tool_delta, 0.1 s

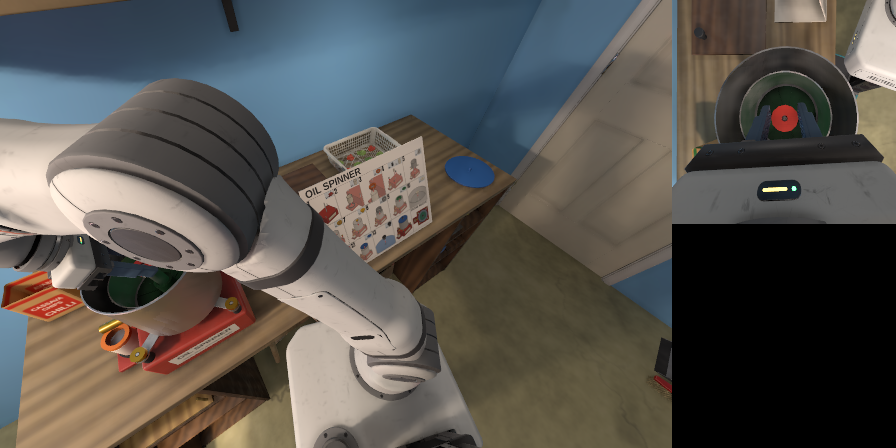R -366 415 222, 37 88 30, 63 0 -78, 38. Base. Camera 689, 0 80 60, 100 0 0

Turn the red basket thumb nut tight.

R496500498500500500499 B500500500
